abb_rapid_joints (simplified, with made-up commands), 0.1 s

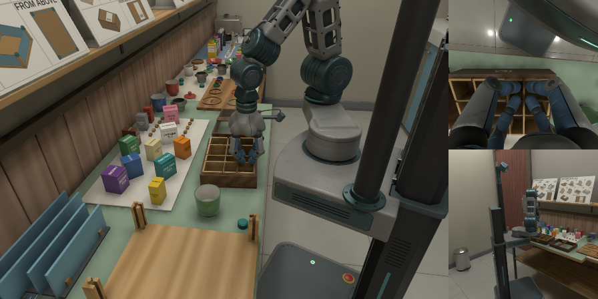R joints 60 -114 9 138 0 34 -18, 290 65 75, -2 -2 -100, 29 96 -2, 20, tips 0 -20 157, 20 0 158, 0 20 158, -20 0 158. Torso joints 592. Base. Camera -85 760 600, 47 -70 -54, -84 -54 -2
MoveAbsJ [59.7,-114.3,8.8,138.5,-0.3,34.0,-18.2], v10, fine, tool0;
g_MoveTo 20.3;
Set_thumb [0.0,-19.5,157.3];
Set_index [20.2,0.0,157.7];
Set_middle [0.0,19.8,157.7];
Set_ring [-20.0,0.0,157.5];
Set_torso [592.3];
Set_base [0.0,0.0,0.0];

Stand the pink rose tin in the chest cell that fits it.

MoveAbsJ [60.8,-108.1,9.2,135.0,-0.3,36.8,-17.0], v300, fine, tool0;
g_MoveTo 19.8;
Set_thumb [0.0,-19.6,157.3];
Set_index [20.1,0.0,157.7];
Set_middle [0.0,19.6,157.7];
Set_ring [-20.2,0.0,157.6];
